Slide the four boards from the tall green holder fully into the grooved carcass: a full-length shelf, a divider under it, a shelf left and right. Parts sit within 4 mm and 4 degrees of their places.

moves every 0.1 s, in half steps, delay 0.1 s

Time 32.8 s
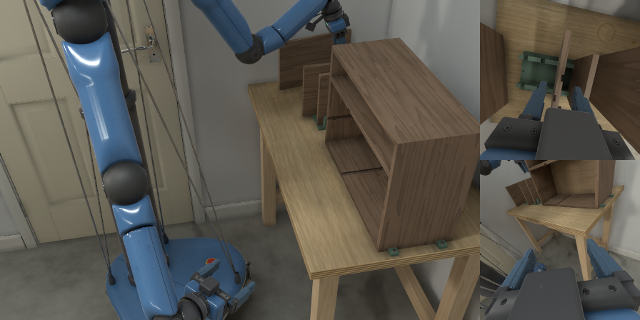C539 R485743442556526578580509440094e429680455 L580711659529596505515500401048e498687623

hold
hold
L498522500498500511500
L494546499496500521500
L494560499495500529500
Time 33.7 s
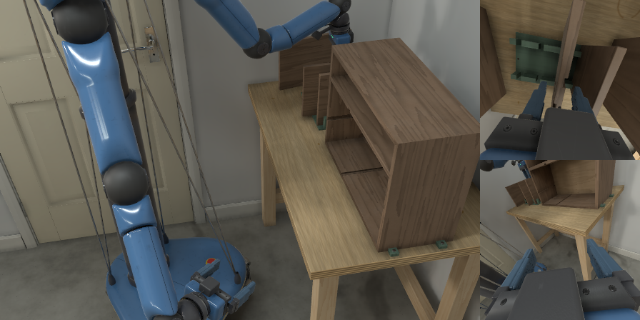C539 R485743442556526578580509440094e429680456 L578728659505600500515500401048e505683624

L498558500
L500546500
L500532500
L500516500
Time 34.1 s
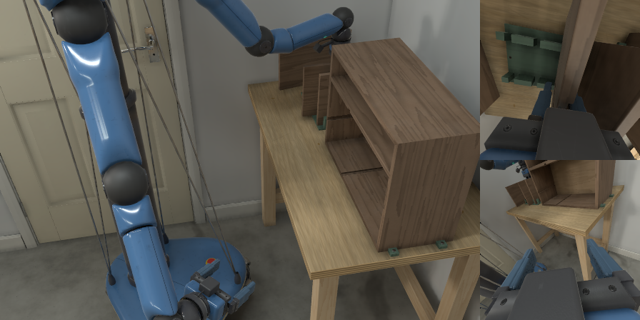C539 R485743442556526578580509440094e429680456 L578741659500600499515500401031e506682625

hold
hold
L500498500502500500469
hold
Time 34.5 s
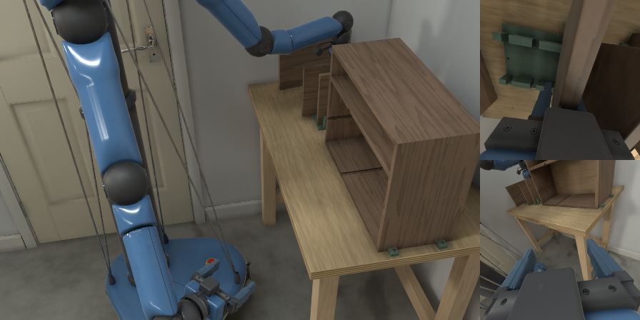C539 R485743442556526578580509440094e429680456 L578743659500600500515500401031e506682625

hold
hold
L498500500
hold
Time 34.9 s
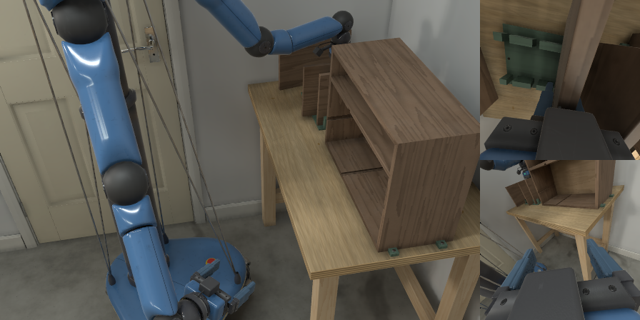C539 R485743442556526578580509440094e429680456 L578743659500600500515500401019e506682624

L498498500
L498486500
L500470500
L502450500
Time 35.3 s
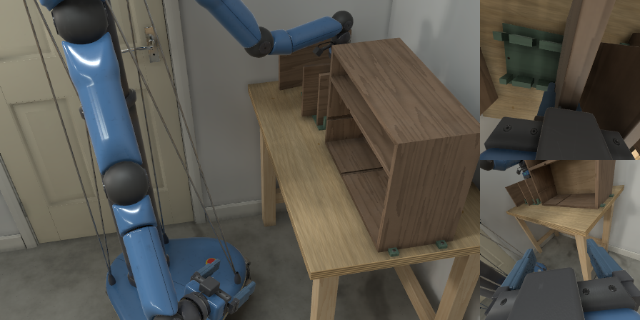C539 R485743442556526578580509440094e429680456 L577742659500600500515500401019e505682624

L500438500
L498438500
L500446500
L500468500
